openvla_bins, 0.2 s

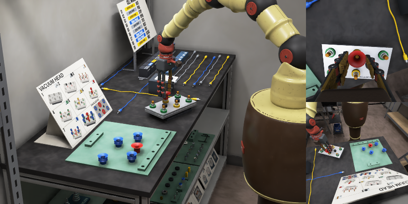R 64 -51 2388, 1 92 40, 65 -30 69, 46. Camera 1006, -1 -92 -40

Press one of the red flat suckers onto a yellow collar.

128 131 130 128 128 128 72
